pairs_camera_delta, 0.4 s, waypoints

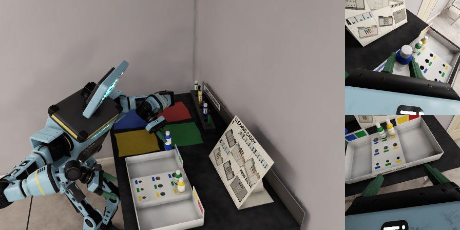R -271 336 1485, 77 46 44, 17 51 -84, 110. L -26 127 1726, 63 76 -16, -65 41 -64, 35. Base. Camera 1216, -2 -85 -53

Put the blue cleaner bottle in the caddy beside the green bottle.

R: position x=+0 y=+1 z=-1 | L: position x=-1 y=+56 z=-47 rotation rx=+0.2 ry=+3.2 rz=+1.6 grip=-35 | base forward=+0 left=+0 turn_left=+0.0
